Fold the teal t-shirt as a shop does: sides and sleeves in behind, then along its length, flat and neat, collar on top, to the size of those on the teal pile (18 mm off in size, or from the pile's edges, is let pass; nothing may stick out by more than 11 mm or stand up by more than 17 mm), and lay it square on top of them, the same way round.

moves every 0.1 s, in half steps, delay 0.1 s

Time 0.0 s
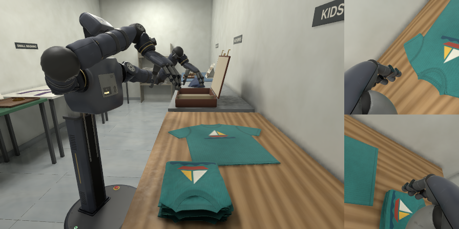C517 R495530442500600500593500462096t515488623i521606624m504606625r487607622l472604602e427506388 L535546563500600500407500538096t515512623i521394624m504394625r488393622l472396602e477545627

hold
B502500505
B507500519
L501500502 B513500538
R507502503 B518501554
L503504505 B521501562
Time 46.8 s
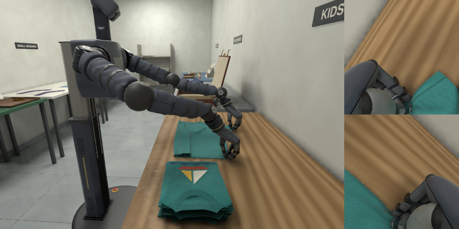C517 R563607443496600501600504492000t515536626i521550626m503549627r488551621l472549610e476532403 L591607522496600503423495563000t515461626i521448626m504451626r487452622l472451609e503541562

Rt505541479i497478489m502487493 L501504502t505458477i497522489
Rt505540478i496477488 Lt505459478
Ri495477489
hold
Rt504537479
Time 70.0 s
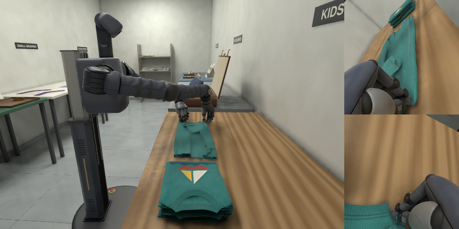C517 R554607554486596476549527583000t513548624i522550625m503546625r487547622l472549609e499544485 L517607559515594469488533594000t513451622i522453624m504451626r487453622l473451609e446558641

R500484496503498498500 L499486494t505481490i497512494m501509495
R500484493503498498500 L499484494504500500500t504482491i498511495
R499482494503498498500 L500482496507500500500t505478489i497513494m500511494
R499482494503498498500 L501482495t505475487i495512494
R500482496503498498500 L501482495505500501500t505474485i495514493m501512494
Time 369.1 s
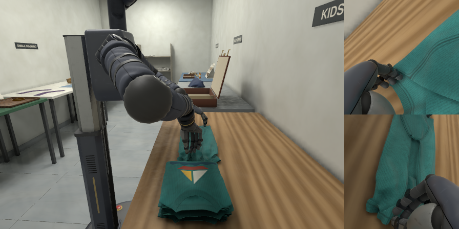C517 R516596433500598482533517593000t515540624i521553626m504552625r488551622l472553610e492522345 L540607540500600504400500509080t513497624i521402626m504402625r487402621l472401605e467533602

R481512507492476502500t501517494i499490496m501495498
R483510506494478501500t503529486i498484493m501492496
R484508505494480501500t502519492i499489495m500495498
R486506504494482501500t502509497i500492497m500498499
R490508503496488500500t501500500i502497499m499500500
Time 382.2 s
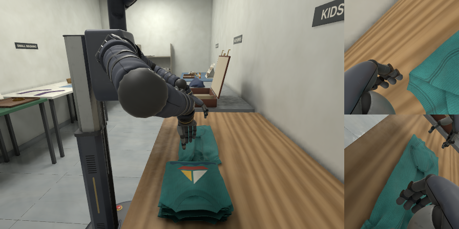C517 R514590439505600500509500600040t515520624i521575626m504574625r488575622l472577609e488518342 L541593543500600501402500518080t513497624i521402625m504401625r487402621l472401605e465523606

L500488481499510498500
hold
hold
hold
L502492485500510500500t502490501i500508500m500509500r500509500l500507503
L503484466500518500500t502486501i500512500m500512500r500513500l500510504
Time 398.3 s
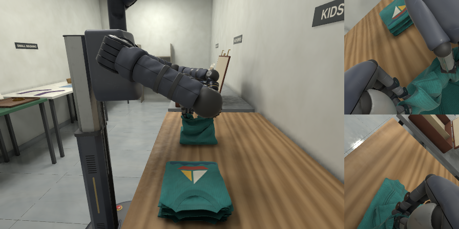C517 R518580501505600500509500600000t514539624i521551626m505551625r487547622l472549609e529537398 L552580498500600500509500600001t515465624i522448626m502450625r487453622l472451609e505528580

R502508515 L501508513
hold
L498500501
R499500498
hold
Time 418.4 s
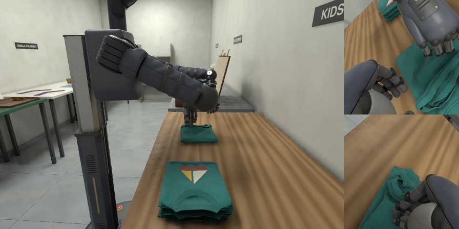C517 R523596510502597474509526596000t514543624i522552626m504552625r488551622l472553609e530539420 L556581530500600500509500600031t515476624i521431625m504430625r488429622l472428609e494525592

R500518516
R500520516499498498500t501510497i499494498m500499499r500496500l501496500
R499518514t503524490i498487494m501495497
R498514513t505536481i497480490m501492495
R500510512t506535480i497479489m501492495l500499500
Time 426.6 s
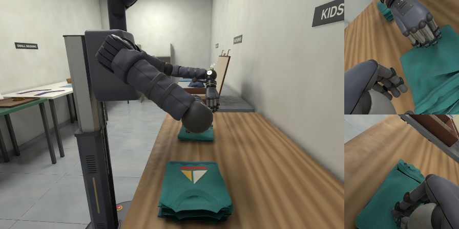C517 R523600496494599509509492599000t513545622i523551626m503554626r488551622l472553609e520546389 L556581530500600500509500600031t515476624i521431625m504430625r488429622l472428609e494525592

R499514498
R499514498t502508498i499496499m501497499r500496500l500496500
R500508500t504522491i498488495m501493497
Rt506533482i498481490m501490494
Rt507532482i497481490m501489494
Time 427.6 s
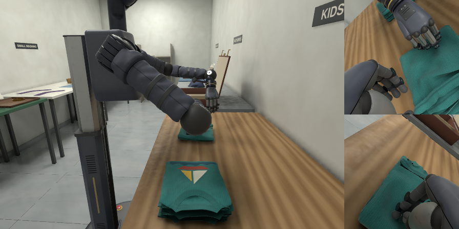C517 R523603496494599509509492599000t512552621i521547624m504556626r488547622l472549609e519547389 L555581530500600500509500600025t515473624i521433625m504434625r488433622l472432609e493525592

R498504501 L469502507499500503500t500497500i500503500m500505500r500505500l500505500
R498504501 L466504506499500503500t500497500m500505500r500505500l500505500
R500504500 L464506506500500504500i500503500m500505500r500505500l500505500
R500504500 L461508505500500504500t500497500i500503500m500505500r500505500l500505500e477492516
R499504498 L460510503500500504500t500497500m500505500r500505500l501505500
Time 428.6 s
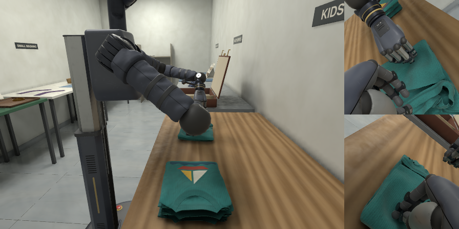C517 R523604496494599509509492599000t512552621i521548624m504556626r488547622l472549609e519548389 L536586532494600501509500600005t515465624i521440625m504448625r488448622l472446609e482524599

L467524492t500496500i500504500
L469526491499500503500t500495500i500506500
L473524491499500503500t500495500i500506500
L476522491500500504500t500498500i500504500
L480520491t501487495i499507497m500503498
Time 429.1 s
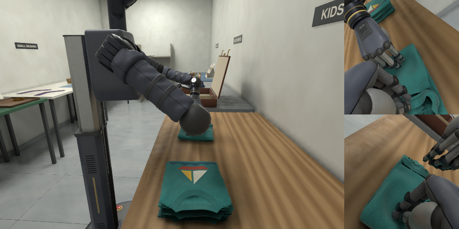C517 R523604496494599509509492599000t512552621i521548624m504556626r488547622l472549609e519548389 L527593530490600501509500600000t515459625i521447626m504449625r488449622l472447609e478526600

L485518490t502478491i499511495m501506497
L492518495t504468483i498517491m501509495
L497518499t503478489i499513494m501506497
L500516500t502489495i498508497m500503499
L500516500t500500499i497502499m500501499
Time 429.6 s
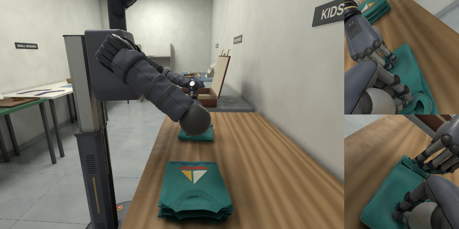C517 R523604496494599509509492599000t512552621i521548624m504556626r488547622l472549609e519548389 L525597529490599501509500600000t515452622i523448625m504450625r488449622l472447609e477528600

L499516498t500503500i499501499m499500500
L499516498i499502499m500502500r500502500l500501500
L500516500t502490496i499507497m500505498r500504500l500504500
L501514502t504477489i498514494m501509496e504498500
L500508504t505468482i498519491m501511495
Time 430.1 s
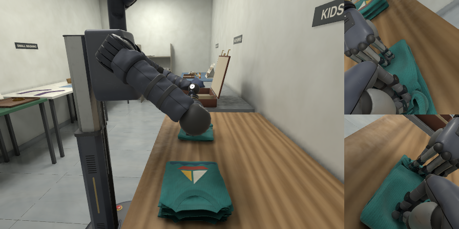C517 R523604496494599509509492599000t512552621i521548624m504556626r488547622l472549609e519548389 L525602529490599501509500600000t514453622i522447625m504452625r488452622l472450609e478530599

L502502511i497520491
L502500511i498520490m501511494
L502500511
L502502511i497520490
L502502511t506473484
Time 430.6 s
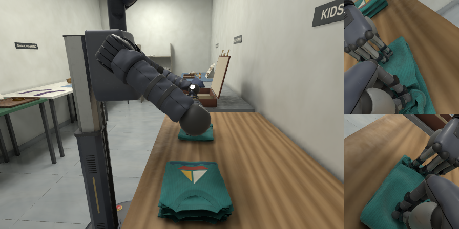C517 R523604496494599509509492599000t512552621i521548624m504556626r488547622l472549609e519548389 L526602531490599501509500600000t513449621i522448625m502453625r488453622l472451609e477529600

L502500511
L502500511
L502500511
L503502512
L503502512
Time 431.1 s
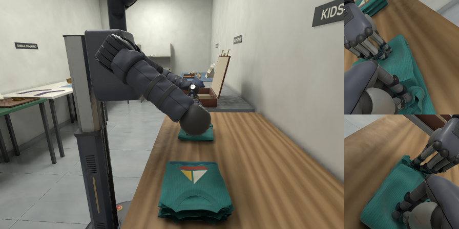C517 R523604496494599509509492599000t512552621i521548624m504556626r488547622l472549609e519548389 L526602534490599501509500600000t513448621i522447625m502453625r488453622l472451609e477529600

L502500511
L502500511
L501500509
L500500504
hold
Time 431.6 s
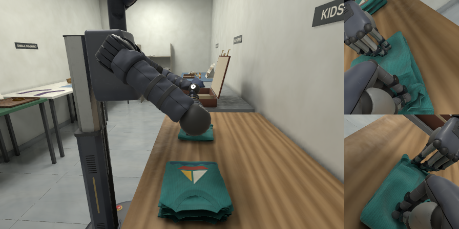C517 R523604496494599509509492599000t512552621i521548624m504556626r488547622l472549609e519548389 L527603537490599501509500600000t513448620i522447625m502453625r488453622l472451609e476528601

hold
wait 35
L500500504
L501500509
L502500511
L503498510
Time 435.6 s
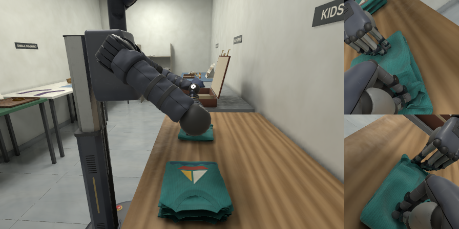C517 R523604496494599509509492599000t512552621i521548624m504556626r488547622l472549609e519548389 L527603538490599501509500600000t513448620i522447625m502453625r488453622l472451609e476528601

L505492511
L505484511
L505480511499500498500
R500500500 L503480512
R500494500 L503482512
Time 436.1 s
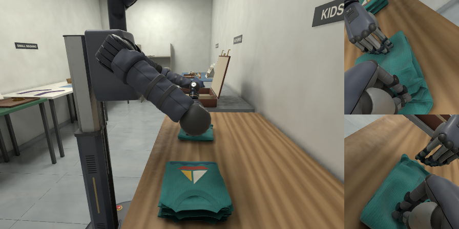C517 R523604496494599509509492599000t512552621i521548624m504556626r488547622l472549609e519548389 L528599541491600500509500600000t513448620i522447625m502453625r488453622l472451609e475527602

R500488500 L505482511501500497500t504489495i498512495m502502497r500496500l500498500
R500482500497500499500 L509480511t503494497i499509497m502501498l500496500
R498478501 L513476511t502497498i500507498m502501499
R498474501497500499500 L518470510500502500500t501498498m501501499
R498474501497500499500 L521468511499504498500t499505500i500504499m500499500
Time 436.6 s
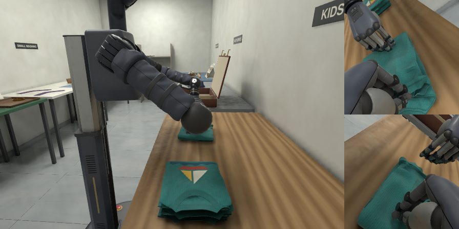C517 R523599496495600507509493599000t512552621i521548624m504556626r488547622l472549609e520546389 L531593544492600501510500600000t515450621i523445626m504452625r488449622l472447609e474524603

R498472501497500499500 L525466511t499506501i500503500
R497472502496500498500t507524485i498485492m501488494r500502500l500501500e512484504 L530466510501502497500i500502500
R497472502496502498500t505518489i500489495m500491495r500504500l500504500e513484506 L531468509501502497500
R495472503496502498500t504511494i500493498m500493497 L535472507501502497500
R493472504496502498500t502503497i498499500m500495498 L536476506501502497500
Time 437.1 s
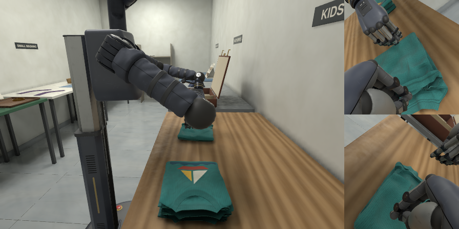C517 R522592496496600504510496599000t514555620i525544623m503555626r488550622l472552609e523543390 L539584547494600501512500599000t515453621i523446627m504452624r488449622l472447609e478522602

R491472505498502497500t499492503i498505502m500498500 L538478505500504496500
R490476506498502497500t500493503 L538484505500504496500t499503500
R490478506496502498500t500495502 L539486502500504496500m499498501e529494487
R491478505496502498500t500494502i501502501 L539488499500502496500
R491480505 L537492499500502496500t499503501
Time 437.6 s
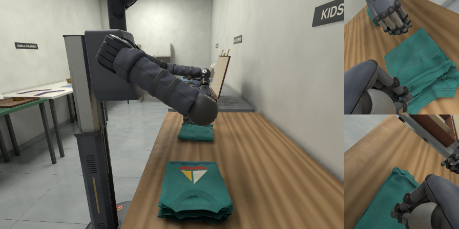C517 R520586498499600501512499599000t513551621i523548625m503554626r488551622l472553609e525541393 L550580548498600500515500599000t515454620i523447627m503452624r488449622l472447609e485522598

R491484505497502499500 L531496497m500498501
R491488505t499494501 L525496499501502497500
R495492503499500498500i501503501 L513498499
Rt499495501
Ri502503501
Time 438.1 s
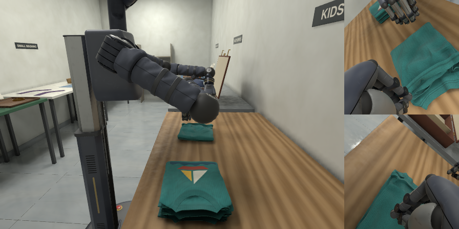C517 R518583499500600500513500599000t512550620i523547625m503554626r488551622l472553609e526541395 L555579547500600500516500599000t514455621i523447627m503450625r488449622l472447609e489522596

L500500500
Rt498495501m499500500r500501500 Lt499501501i500499500
R501500509t498486503i503510502m499508501r499509501l499508502 L502500496t499510502i501493501m500492501r499492501l498492502
R503500520t498469504i503525505m498522502r499521501l498516503 L502502492498500501500t499526503i500478502m499481502r499479501l498482502
R503500528498502501500t499465502i502535502m500527500r500531500l499527501 L504504491t500534502i500470501m500468501r500468500l500474501
R504500530t501471500i500529500m501519499r501521499 L504506491498502501500t500527500i500473499m501475499r501476499l501479499
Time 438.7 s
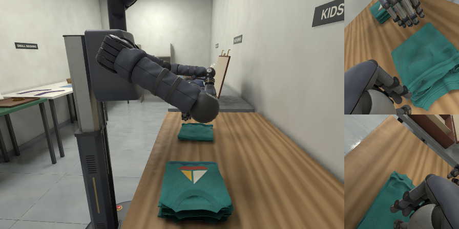C517 R519583501500600500513500599021t511529624i527563629m501568628r487565623l470565612e527541397 L555579546499600500516500599020t513472624i523437629m503437627r487435623l470434611e490523595

R505500535i498517498m502512498l501513499 L504506488i499484498m501484499l500487499
R506500536t502493500i498506498r500506499l502509498 L503506486498500501500t501505500i499493498m501494499r500495499l501491498
R505498539500502500500i497502498 L503506486498500501500
R503498540497502499500m501501500 L503508486498502501500i499500499
R504500542t501501501i498500500r500501500 L504510488498502501500t501499501i499500499
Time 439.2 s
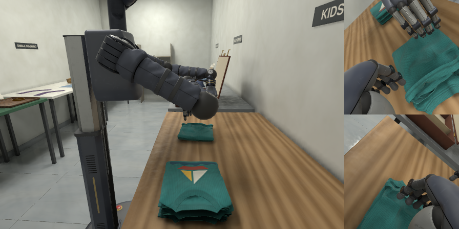C517 R520583511500600499514501599063t513508623i524585626m503585626r487585622l472587609e529542407 L556581543498600498517502598062t514492624i522415626m504415626r487415622l472413609e492524593

R505502544500502500500i499500500 L504510488497502502500
R505500544500502500500 L502510487
R505500544498502501500t501500500i499500500 L502512487498500501500
R505500544t502500500i499499499 L502514487
R504500542497502499500 L502514487498500501500
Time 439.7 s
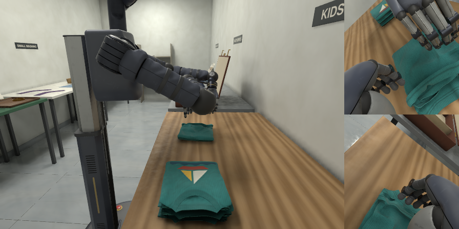C517 R521583523499600497516503599062t514508624i522585626m504585626r487585622l472587609e529541420 L557584540497600496518504598061t515491625i521415625m504415626r487414622l472413609e494526591

R505504539 L500514488497500502500
R507510538497502499500 L501514490
R506514536e496494540 L501514490498500501500
R505518535498500501500 L501516490498500501500
R505522532498500501500 L499516491
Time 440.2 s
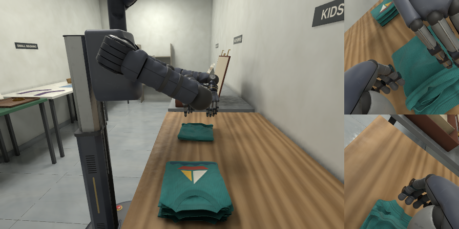C517 R523586534499600494517506598062t515508624i521584625m504585626r487585622l472587609e528540433 L558589537495600494518507598061t515491625i521415625m504415626r487414622l472413609e496529588

R503524528497502499500 L500514493497500499500
R504522526497502499500 L501512495
R503520524 L500512496498500501500
R503518520 L500510496
R502514515500500500500 L500508496
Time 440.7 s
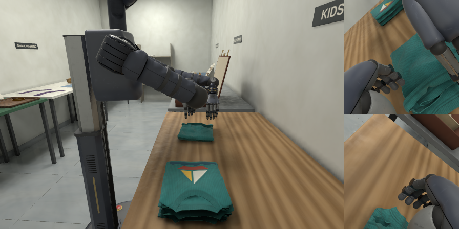C517 R524592541498600492517508598062t515508624i521584625m504585626r487585622l472587609e525541441 L558592535495600492518508598061t515491625i521415625m504415626r487414622l472413609e496531587

R502508508 L500506496
R499502503
hold
hold
R500504500 L498504501
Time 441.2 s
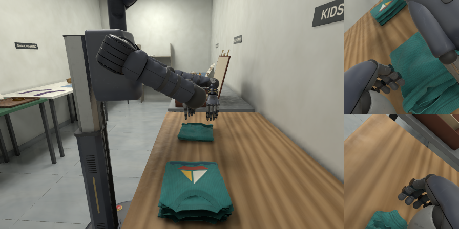C517 R524593542498600492517508598062t515508624i521584625m504585626r487585622l472587609e525542442 L558593534495600492518508598061t515491625i521415625m504415626r487414622l472413609e496531587

R500510500 L498508501
R499514498 L500512500
R499514498 L500514500
R501516497 L500516500e503500498
R500518500 L500518500
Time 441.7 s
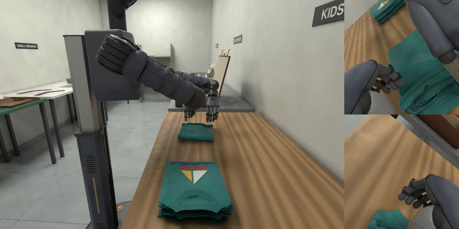C517 R524596542498600492518508598062t515508624i521584625m504585626r487585622l472587609e524543442 L557596535495600493518508598061t515491625i521415625m504415626r487414622l472413609e496532586

R499520498 L500518500
R499520498 L497520499
R499520498 L499520498
R500520500 L499520498
R500520500 L499518498
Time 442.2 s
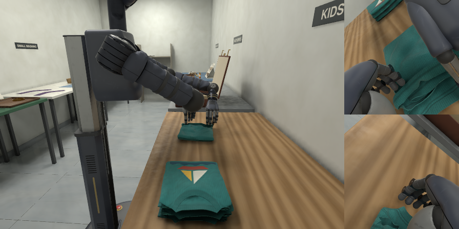C517 R524601541498600492517508598062t515508624i521584625m504585626r487585622l472587609e522545442 L557601535495600492518508598061t515491625i521415625m504415626r487414622l472413609e496534585

R499518498 L500518500
R499516498 L500516500
R499516498 L498516501
R500514500 L500514500
R500510500 L500510500
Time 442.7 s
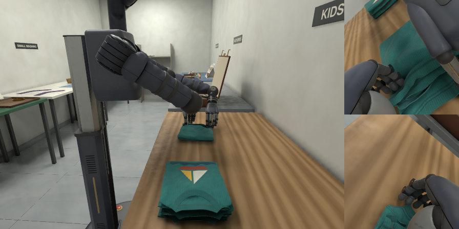C517 R524606541498600492518508598062t515508624i521584625m504585626r487585622l472587609e521547442 L557606535495600492518508598061t515491625i521415625m504415626r487414622l472413609e497536584

L499506498
hold
Rt500501500
Rm500499499
R499502498498500501500t500505500i500495500m500495499r500496500l500496500 Lt500497500i500504500m500504500r500504500l500505500
R499504498i500494500m500495500r500495500l500495500 L500502500498500501500t500496500i500505500m500505500r500505500
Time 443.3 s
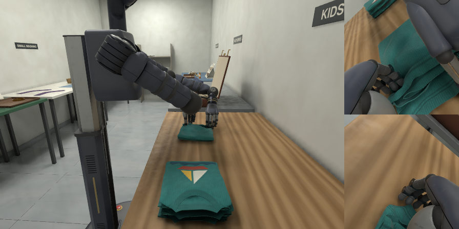C517 R524607541498600492518508598061t515509624i521584625m504585625r487585622l472587609e521548442 L557607534495600492518509598061t515491625i521415625m504415625r487415622l472413609e497537583

R500504500497500499500t500505500m500496500r500495500l500495500 L501504502i500505500m500505500r500505500l500505500
Rt500505500i500495500m500496500r500495500l500495500 L501504502498500501500t500496500i500505500m500505500r500505500l500505500
R500504500496500500500i500495500m500495500r500495500l500495500 Li500505500m500505500r500505500l500505500
Rt500504500r500495500l500495500 L499504503497500499500t500496500i500505500m500505500r500505500l500505500
R502504499t500504500i500496500m500496500r500495500l500495500 Lt500496500i500505500m500505500r500505500l500505500
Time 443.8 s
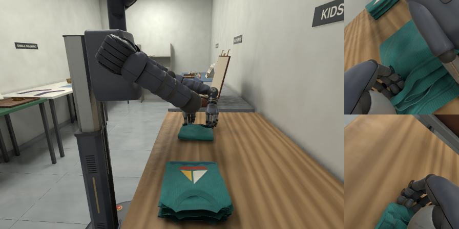C517 R524607541498599490517510598046t515515624i521576625m504576625r487576622l472577609e520547443 L557607534495599490518511598048t515486625i521422625m504423625r487424622l472423609e497537583

R502504499496500500500t500504500i500496500m500496500r500495500l500495500 L499504503498500501500t500495500i500505500m500505500r500505500l500505500
Rt500505500i500496500m500496500r500495500l500495500 Lt500495500i500505500m500505500r500505500l500505500
Rt500505500i500496500m500496500r500495500l500495500 L501504502498500501500t500495500i500505500m500505500r500505500l500505500
R502504499497500502500t500505500i500496500m500496500r500495500l500495500 Lt500494500i500505500m500505500r500505500l500505500
Rt500505500m500496501r500495500l500495500 L501504502498498501500t500494500i500506500m500506500r500505500l500505500
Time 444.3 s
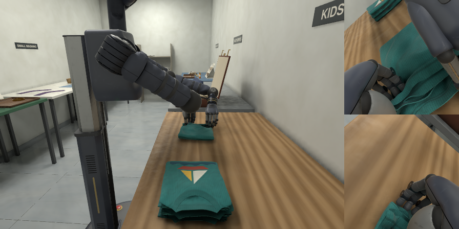C517 R524607541498599488517512598037t515520625i521572625m504571625r487569622l472570609e520547444 L557607535494599488518513598037t515481625i521428626m504429626r487431622l472430609e497538583

R502504499496500500500t500505500i500496501m500496501r500495500l500495500 L501504502497498499500t500494500i500506500m500506500r500505500l500505500
Rt500506500m500495500r500494500l500495500 L501504502496500500500t500494500i500506500m500506500r500505500l500505500
R502504499496500500500t500506500i500496500m500494500r500494500l500495500 Lt500493500i500506500m500506500r500505500l501505500
R502506499494500501500t500506500i500494500m500494500r500494500l500495500 L501506502497500502500t499493499i500507499m500506499r500505500l501505500
R502506499493500500500t500506500i500494500m500494500r500494500l500495500 L500506504497500502500t499493499i500507499m500506499r500505500l500505500
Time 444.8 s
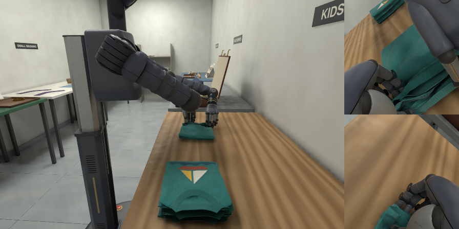C517 R524607542497599486517515597024t515526625i521567626m504564626r487561622l472562609e520546445 L557606534494599485518516597021t516472625i521435626m504436626r487439622l472438609e497538582

R502504499493500500500t500507500i500495500m500494500r500494500l500495500 L500506504496500500500t499493499i500507499m500506499r500505500l500505500
R502506499494500501500t500507500i500494500m500494500r500494500l500495500 L500506504496500500500m500505500r500505500l500505500
R502506499494502501500t500508499i500494499m500494499r500494499l501495500 L499506503497500502500t500494500i500502500m500505500r500505500l500505500
R502504499494502501500t501509499i500494500m500493499r500494499l501494500 L501506502497500502500t500494500i500501500m500506500r500505500l500505500
R502504499494500501500t501506499i500494500m500494499r500494500l500494500 L501506502496500500500t500497499i500502499m500502499l500504500
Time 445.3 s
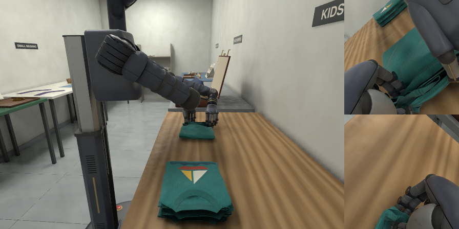C517 R524607541496598480518520596009t514532626i521558626m504555626r487551622l472553609e520545448 L557606534493598480518521596013t515468625i521439626m504441627r487447622l472447609e497539581

Rt501504499m500494500 L499506503496500500500t501483494i499511497m500507497l501500500
R502506499496500500500i500493499m500493499 L499506503497500502500t503469487i499518494m500510495l500499500
R502504499494500501500i500493499 L501506502497500502500t505461480i499523491m500513494
R502504499i500493499 Lt505465482
Rt501509498i499497499 L499506503498500501500
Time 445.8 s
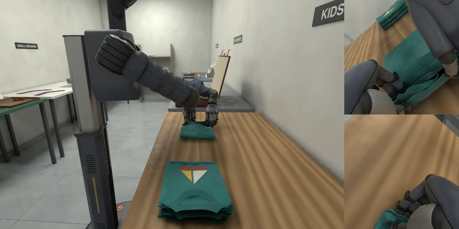C517 R524607541496597476517524596007t515530626i522552626m503550627r487547622l472549609e519544450 L557607534492597476518525595003t516461623i526443626m503443625r487449622l472447609e497540581

R500502500497500499500t502523493i498491496m501493497 Lt504466482i492519492m502512495r500501500
Rt504537486i498485493m502489495 L501504502497500499500l500501500
R502502499498500501500t506545478i498481490m502487493 Lt504465481m502513494
L499504503500500500500r500501500
Rt506544478
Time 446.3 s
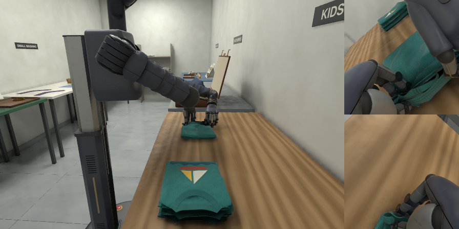C517 R524607541495597475517526595002t515532626i521549625m504549627r487547622l472549609e519543451 L557607534492596475517526595002t516461624i530445625m505443626r487450622l472448609e497540580

R500504500
Ri497479490
Rt505542479
R500500500 L501500502l500501500
R500494500i497478489 L500496500
R502488499 L500488500502500499500
R501482497502500499500e510488494 L500482500
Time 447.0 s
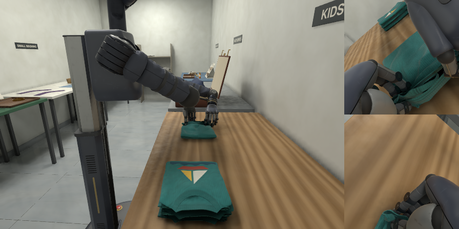C517 R524606541495597475517526595001t515534625i521551626m502549627r487547622l472549609e520543451 L557606534492597475517526595002t516461624i530445625m506443626r487450622l472449609e496540581

R501478497e511488491 L501478497502500499500
R500478496503500501500e511492491 L500476496503500501500
R498476497504500500500 L500476496504500500500
R500474496 L500476496e500482512
R499474494503502498500 L499476494503502498500
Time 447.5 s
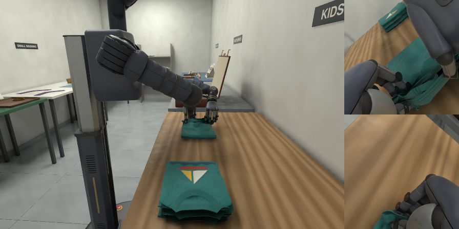C517 R524601541496597477517523596001t515534625i521551626m502549627r487547622l472549609e522541449 L557601534492597478517523596001t516460624i530445625m506443626r487450622l472449609e496538583

R499476494504502500500 L499474494504502500500
R498478492504500500500 L499476494504500500500r500501500
R498478492 L500478493504500500500
R499480494503500501500 L500478493
R499480494504500500500 L499480494502500499500
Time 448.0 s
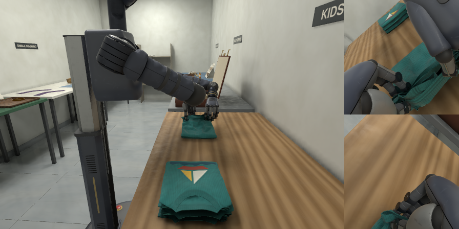C517 R524594539497598480517520596001t515534625i521551626m502549627r487547622l472549609e524540445 L557594532493598481518520596001t515460623i530446625m506443626r487451622l472449609e496534586

R499484494 L499484494502500499500
R499486494502500499500 L499486494503500501500
R500492496 L500492496503500501500
R501496497 L499496498
hold
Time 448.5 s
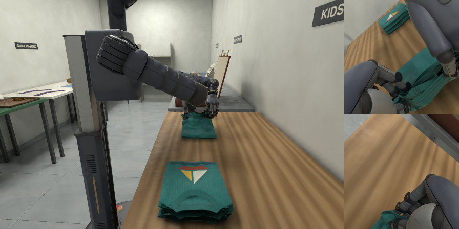C517 R523591538497598483517518597001t515534625i521551626m502549627r487547622l472549609e526539442 L556590531493598483518518597001t515460623i530446625m506443626r487451622l472449609e496532587

hold
hold
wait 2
R498494497 L500494496
R499486494 L500488493
R500480493503500501500 L499482491502500499500
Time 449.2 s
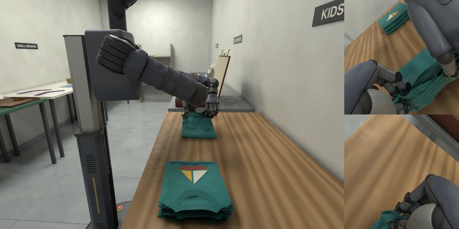C517 R523589537497598483517518597001t515534625i521551626m502549627r487547622l472549609e526538442 L556589530493598483518518597001t515460623i530446625m506443626r487451622l472449609e496532587

R499476491503498501500 L498480489
R498474489 L499480487502498499500
R500474488 L499478487
R499474487502498499500e519472486 L498476485
R498472485e525460483 L498476485502498499500
